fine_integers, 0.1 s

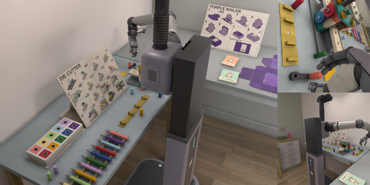R 403 -400 82, 11 8 -99, -61 79 0, 25, tips 13 21 104, 20 58 105, 5 58 105, -8 34 56. Base. Camera -410 1082 1007, 37 -72 -59, -89 -46 0
40270,-40004,8230,-9695,28478,670,2460,1299,2078,10418,1960,5783,10496,534,5813,10525,-839,3399,5576,0,0,0

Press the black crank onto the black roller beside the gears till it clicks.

39930,-39904,7240,-9687,28481,661,2450,1284,2052,10421,1957,5790,10494,529,5759,10532,-837,3399,5587,3,0,0
